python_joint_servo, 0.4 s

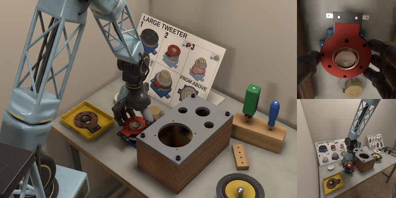R joints 24 26 10 129 -8 25 -74, 537 -123 75, 1 2 -100, 40 92 2, 89, tips 0 -58 176, 30 46 178, 0 54 178, -30 45 178. Torso joints 476. Camera -487 -548 1125, 72 26 -65, 33 -94 -2
arm.servo_j([0.417, 0.449, 0.177, 2.253, -0.136, 0.440, -1.299])
arm.gripper.move(0.089)
arm.move_thumb(0.000, -0.058, 0.176)
arm.move_index(0.030, 0.046, 0.178)
arm.move_middle(0.000, 0.054, 0.178)
arm.move_ring(-0.030, 0.045, 0.178)
torso.move(0.476)

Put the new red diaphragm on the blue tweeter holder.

arm.servo_j([0.413, 0.459, 0.174, 2.252, -0.139, 0.431, -1.295])
arm.gripper.move(0.074)
arm.move_thumb(0.000, -0.046, 0.176)
arm.move_index(0.030, 0.038, 0.177)
arm.move_middle(0.000, 0.048, 0.177)
arm.move_ring(-0.030, 0.038, 0.177)
